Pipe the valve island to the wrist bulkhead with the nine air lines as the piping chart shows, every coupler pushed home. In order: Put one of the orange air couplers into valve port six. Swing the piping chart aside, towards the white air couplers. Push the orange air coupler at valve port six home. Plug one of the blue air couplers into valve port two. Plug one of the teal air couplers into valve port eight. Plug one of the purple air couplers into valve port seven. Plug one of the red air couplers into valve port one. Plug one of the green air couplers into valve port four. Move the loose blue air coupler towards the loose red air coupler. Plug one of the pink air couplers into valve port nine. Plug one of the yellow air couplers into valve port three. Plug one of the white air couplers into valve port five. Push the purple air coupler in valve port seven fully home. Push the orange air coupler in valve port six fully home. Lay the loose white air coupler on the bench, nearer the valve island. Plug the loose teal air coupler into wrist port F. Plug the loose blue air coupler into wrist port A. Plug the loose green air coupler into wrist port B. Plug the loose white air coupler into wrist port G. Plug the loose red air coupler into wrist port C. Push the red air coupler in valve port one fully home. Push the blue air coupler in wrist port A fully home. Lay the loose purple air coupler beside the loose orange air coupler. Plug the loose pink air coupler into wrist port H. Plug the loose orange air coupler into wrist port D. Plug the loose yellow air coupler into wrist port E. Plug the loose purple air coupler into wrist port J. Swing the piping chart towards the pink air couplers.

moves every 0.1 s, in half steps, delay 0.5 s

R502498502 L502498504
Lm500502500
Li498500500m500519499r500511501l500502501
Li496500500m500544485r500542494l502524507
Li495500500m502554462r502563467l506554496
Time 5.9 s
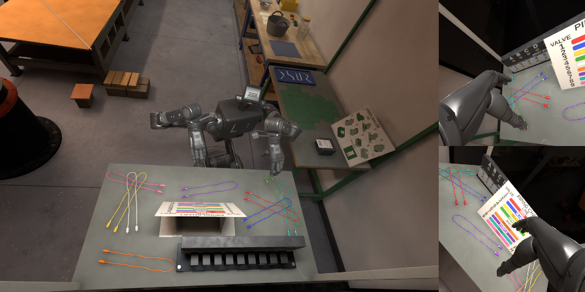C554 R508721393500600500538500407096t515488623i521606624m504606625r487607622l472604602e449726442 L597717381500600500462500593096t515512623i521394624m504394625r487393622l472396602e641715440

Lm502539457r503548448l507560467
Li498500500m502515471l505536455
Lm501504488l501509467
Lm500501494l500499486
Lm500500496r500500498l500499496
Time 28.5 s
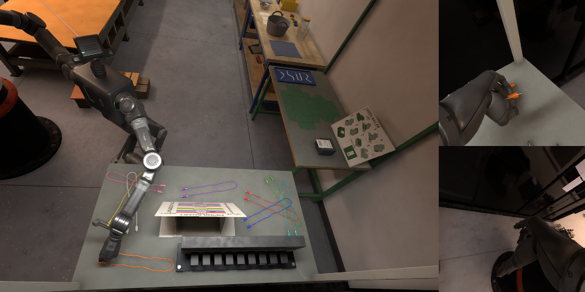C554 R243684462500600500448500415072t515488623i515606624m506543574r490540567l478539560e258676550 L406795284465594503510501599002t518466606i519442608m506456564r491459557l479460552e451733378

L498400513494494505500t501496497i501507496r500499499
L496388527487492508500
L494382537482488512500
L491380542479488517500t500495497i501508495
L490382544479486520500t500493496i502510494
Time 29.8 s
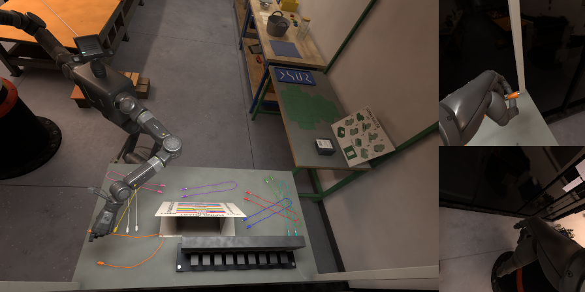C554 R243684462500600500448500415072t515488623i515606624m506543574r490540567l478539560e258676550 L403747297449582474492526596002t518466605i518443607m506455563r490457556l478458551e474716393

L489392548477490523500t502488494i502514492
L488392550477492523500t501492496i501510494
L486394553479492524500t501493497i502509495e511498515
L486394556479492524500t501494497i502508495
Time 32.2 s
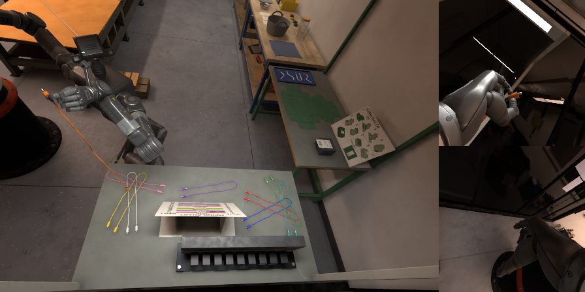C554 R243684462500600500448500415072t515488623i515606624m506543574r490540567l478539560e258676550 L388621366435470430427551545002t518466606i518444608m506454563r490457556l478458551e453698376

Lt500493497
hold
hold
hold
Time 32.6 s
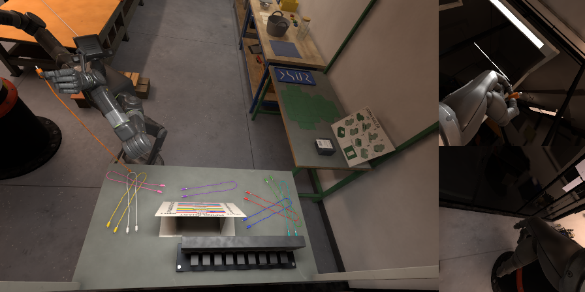C554 R243684463500600500448500415072t515488623i515606624m506543574r490540567l478539560e258676550 L386610374438460432423548541003t518466606i519443609m506454563r490457556l478458551e442689373

L499500494
hold
hold
hold
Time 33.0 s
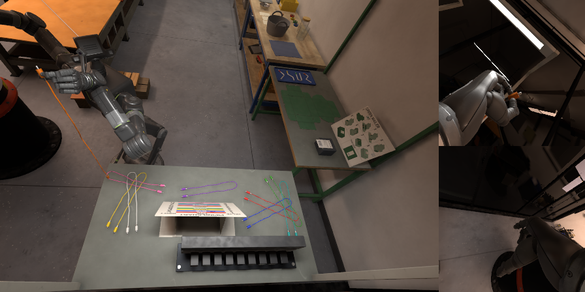C554 R243684462500600500448500415072t515488623i515606624m506543574r490540567l478539560e258676550 L386610374439459432423548541003t518466606i519443608m506454563r490457556l478458551e442690373

hold
hold
hold
hold
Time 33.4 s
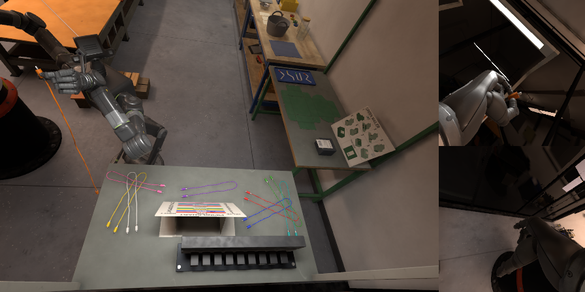C554 R243684462500600500448500415072t515488623i515606624m506543574r490540567l478539560e258676550 L386610373438459432423548541003t518466606i519443608m506454563r490457556l478458551e442690373

hold
hold
hold
hold
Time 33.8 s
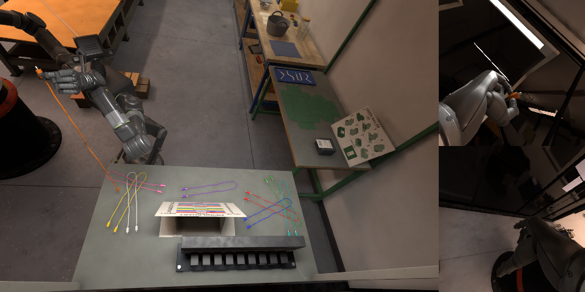C554 R243684462500600500448500415072t515488623i515606624m506543574r490540567l478539560e258676550 L386610373438459432423548541003t518466606i519443608m506454563r490457556l478458551e442690373

hold
hold
hold
hold
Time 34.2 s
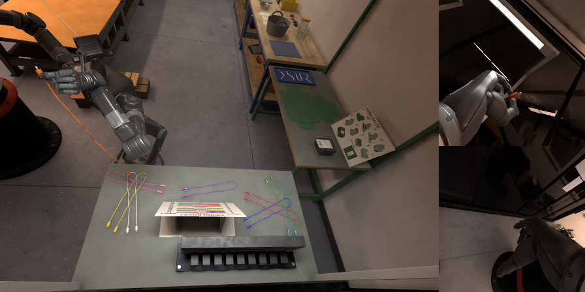C554 R243684462500600500448500415072t515488623i515606624m506543574r490540567l478539560e258676550 L386610373438459432423548541003t518466606i519443608m506454563r490457556l478458551e442690373

hold
hold
hold
hold
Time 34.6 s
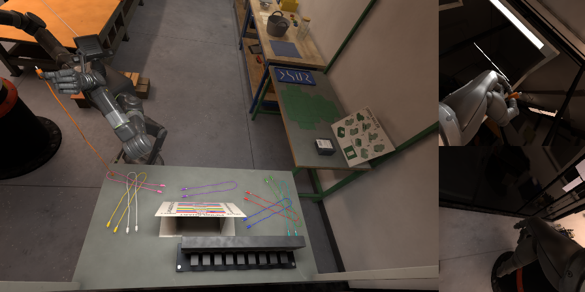C554 R243684462500600500448500415072t515488623i515606624m506543574r490540567l478539560e258676550 L386610373438459432423548541003t518466606i519443608m506454563r490457556l478458551e442690373

hold
hold
hold
hold
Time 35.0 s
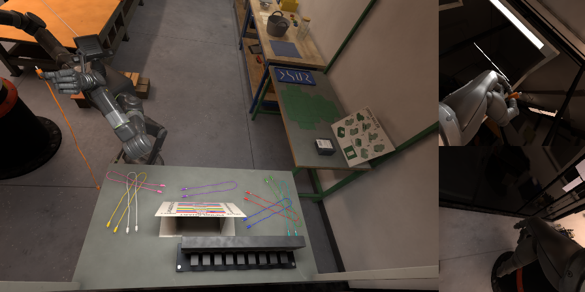C554 R243684462500600500448500415072t515488623i515606624m506543574r490540567l478539560e258676550 L386610373438459432423548541003t518466606i519443608m506454563r490457556l478458551e442690373

hold
hold
hold
hold
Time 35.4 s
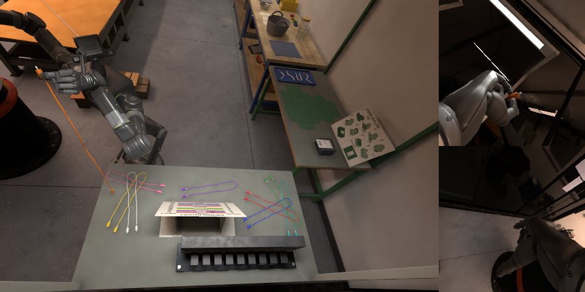C554 R243684462500600500448500415072t515488623i515606624m506543574r490540567l478539560e258676550 L386610373438459432423548541003t518466606i519443608m506454563r490457556l478458551e442690373

hold
hold
hold
hold
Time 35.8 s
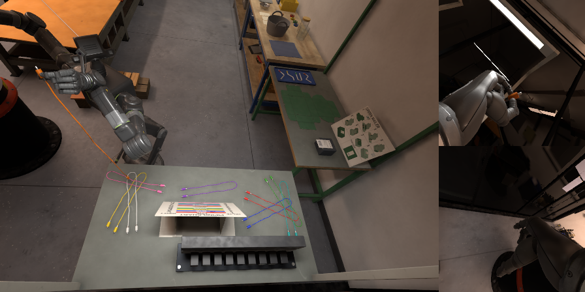C554 R243684462500600500448500415072t515488623i515606624m506543574r490540567l478539560e258676550 L386610373438459432423548541003t518466606i519443608m506454563r490457556l478458551e442690373

hold
hold
hold
hold
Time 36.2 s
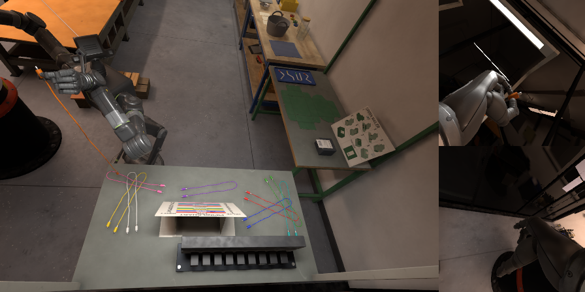C554 R243684462500600500448500415072t515488623i515606624m506543574r490540567l478539560e258676550 L386610373438459432423548541003t518466606i519443608m506454563r490457556l478458551e442690373

hold
hold
hold
hold
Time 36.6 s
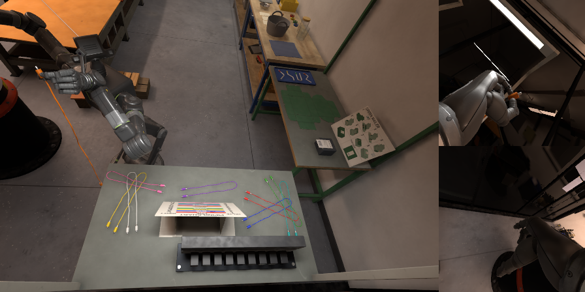C554 R243684462500600500448500415072t515488623i515606624m506543574r490540567l478539560e258676550 L386610373438459432423548541003t518466606i519443608m506454563r490457556l478458551e442690373

hold
hold
hold
hold
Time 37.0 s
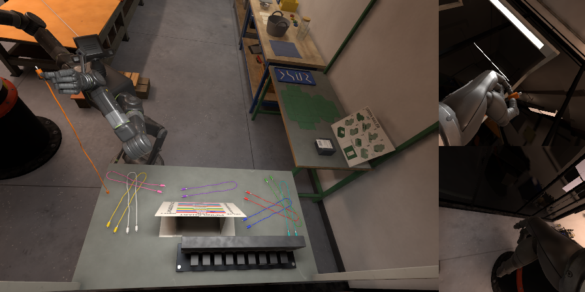C554 R243684462500600500448500415072t515488623i515606624m506543574r490540567l478539560e258676550 L386610373438459432423548541003t518466606i519443608m506454563r490457556l478458551e442690373

hold
hold
hold
hold
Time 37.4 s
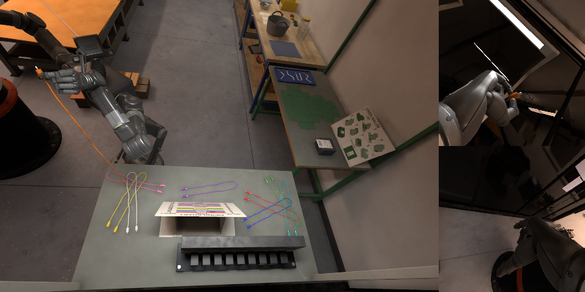C554 R243684462500600500448500415072t515488623i515606624m506543574r490540567l478539560e258676550 L386610373438459432423548541003t518466606i519443608m506454563r490457556l478458551e442690373

hold
B499502502
B497510506
B494521513
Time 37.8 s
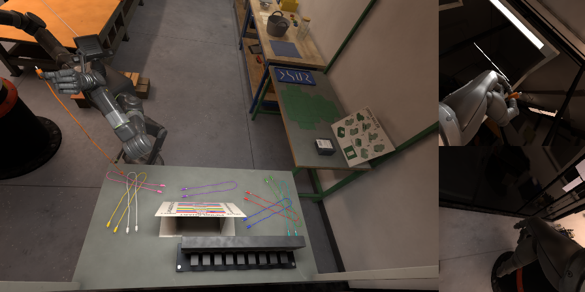C554 R243684462500600500448500415072t515488623i515606624m506543574r490540567l478539560e258676550 L386610373438459432423548541003t518466606i519443608m506454563r490457556l478458551e442690373

B491532520
L521502491 B488541527
B486549532
L506500499 B483556537
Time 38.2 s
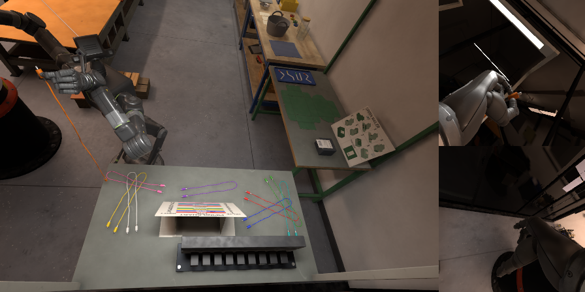C554 R243684462500600500448500414072t515488623i515606624m506543574r490540567l478539560e259676550 L386610373439459432423548541003t518466606i519443608m506454563r490457556l478458551e442690373

B481561540
B480563541
B481563542
B481563542
